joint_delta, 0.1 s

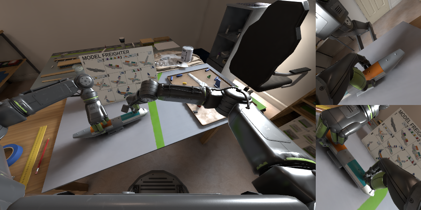R joints 77 11 -85 98 54 -65 42, 446 121 84, 1 1 -100, 67 75 1, 0, tips 14 42 123, 24 48 125, 5 49 125, -10 43 55, -22 42 50. L joints 77 58 -86 95 116 -101 -115, 363 286 63, 0 1 -100, 90 43 0, 39, tips 15 -19 124, 23 -73 125, 6 -73 124, -10 -43 56, -22 -42 51. Torso joints 278. Base. Head 0 49. Camera 97 0 536, 65 0 -76, 0 -100 0

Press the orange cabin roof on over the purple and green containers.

R496499486495498507502500t501513495i499497498m499496497r500499503l501499502 L494494485491495514490485t503464489i498518496m500517494r500501500l500500500 T499 B500500500
